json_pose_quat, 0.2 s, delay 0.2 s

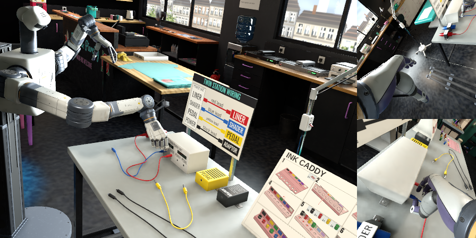R 709 -112 45, 16 19 -97, 57 -82 -7, 12, tips 16 28 106, 18 65 108, 6 44 68, -10 40 58, -22 40 53. L 300 360 322, 0 0 -100, -100 0 0, 96, tips 15 12 123, 21 -106 124, 4 -106 125, -13 -107 122, -28 -104 102. Base. Camera 805 -1512 726, -2 94 -35, 99 6 11
{"right": {"position": [0.709, -0.112, 0.045], "rotation": [0.070, -0.947, -0.295, -0.105], "gripper": 0.012, "thumb": [0.016, 0.028, 0.106], "index": [0.018, 0.065, 0.108], "middle": [0.006, 0.044, 0.068], "ring": [-0.010, 0.040, 0.058], "little": [-0.022, 0.040, 0.053]}, "left": {"position": [0.300, 0.360, 0.322], "rotation": [0.000, 0.707, -0.707, 0.000], "gripper": 0.096, "thumb": [0.015, 0.012, 0.123], "index": [0.021, -0.106, 0.124], "middle": [0.004, -0.106, 0.125], "ring": [-0.013, -0.107, 0.122], "little": [-0.028, -0.104, 0.102]}, "base": [0.000, 0.000, 0.000]}

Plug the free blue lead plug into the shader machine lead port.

{"right": {"position": [0.673, -0.120, 0.058], "rotation": [0.079, -0.896, -0.425, -0.100], "gripper": 0.010, "thumb": [0.017, 0.028, 0.107], "index": [0.018, 0.064, 0.108], "middle": [0.006, 0.043, 0.073], "ring": [-0.010, 0.040, 0.064], "little": [-0.022, 0.041, 0.058]}}
